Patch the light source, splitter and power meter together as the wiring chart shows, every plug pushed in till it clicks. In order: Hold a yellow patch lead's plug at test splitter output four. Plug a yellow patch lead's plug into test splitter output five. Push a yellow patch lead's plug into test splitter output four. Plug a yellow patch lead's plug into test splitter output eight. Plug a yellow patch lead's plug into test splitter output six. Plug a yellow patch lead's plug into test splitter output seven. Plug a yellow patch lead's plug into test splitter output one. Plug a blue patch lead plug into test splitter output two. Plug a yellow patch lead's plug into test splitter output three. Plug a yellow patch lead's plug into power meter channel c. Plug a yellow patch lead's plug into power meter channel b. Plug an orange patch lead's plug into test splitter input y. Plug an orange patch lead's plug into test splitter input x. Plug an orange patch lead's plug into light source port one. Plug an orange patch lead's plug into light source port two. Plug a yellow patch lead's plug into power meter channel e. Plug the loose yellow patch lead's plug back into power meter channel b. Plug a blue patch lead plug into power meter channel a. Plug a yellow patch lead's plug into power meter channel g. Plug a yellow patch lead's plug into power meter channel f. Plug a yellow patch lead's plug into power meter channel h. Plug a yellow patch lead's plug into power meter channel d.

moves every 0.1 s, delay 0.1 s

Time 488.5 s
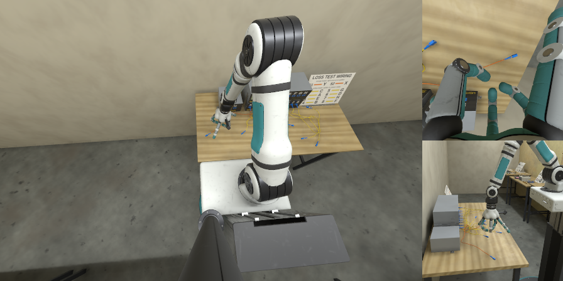C565 R509701376491600503421491560024t500480633i613463629m512516632r488516632l387463629e525548329

R486499498507472495500
R485499498507472495500
R485499497507472495500
R485499497507472496500
R485499497506471496500
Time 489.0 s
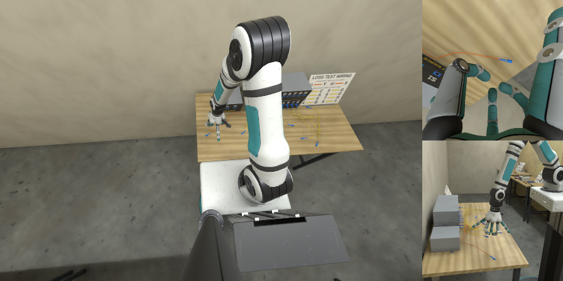C565 R501701375497599512401496509024t500480633i613463629m512516632r488516632l387463629e518547326

R485500497506471496500
R484500497506471497500
R484499497506471498500
R485499497506471498500
R485499497506473498500
